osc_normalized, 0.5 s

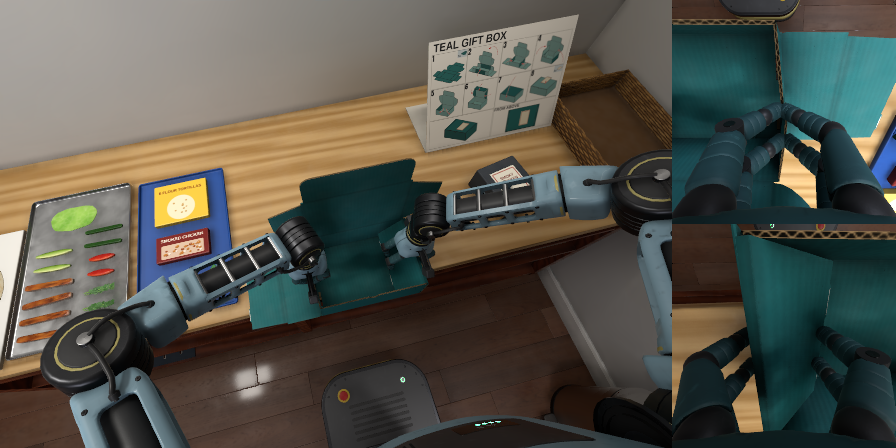R 438 -110 911, 0 6 -100, 1 100 6, 58, tips 19 -34 131, 19 40 131, -19 38 131, -19 -36 131. L 442 127 943, 4 0 -100, 1 100 0, 0, tips 18 2 130, 19 -7 132, -19 -4 129, -19 5 129. Base. Camera 215 104 1681, 41 -8 -91, -23 -97 -2

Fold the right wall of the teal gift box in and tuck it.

[0.000, -0.039, -0.070, -0.023, -0.007, 0.002, 0.08, 0.000, 0.044, 0.000, 0.000, 0.000, 0.000, 0.000, 0.000, 0.000, 0.000, 0.040, 0.000, 0.000, 0.000, 0.000, 0.000, 0.000, 0.000, 1.00, 0.000, 0.000, 0.000, 0.000, 0.000, 0.000, 0.000, 0.000, 0.000, 0.000, 0.000, 0.000, 0.000, 0.000, 0.000]
